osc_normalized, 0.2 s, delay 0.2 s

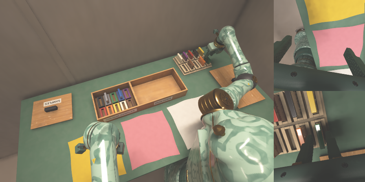R -33 -749 89, 10 -22 -97, -91 -42 1, 26. L 474 -32 256, 0 0 -100, 0 -100 0, 110. Base. Camera 356 78 870, 8 -54 -84, -99 -9 -4

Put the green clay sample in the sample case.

[0.000, -0.002, -0.090, 0.000, 0.000, 0.000, 0.53, 0.000, 0.000, 0.000, 0.000, 0.000, 0.000, -1.00, 0.000, 0.000, 0.000]
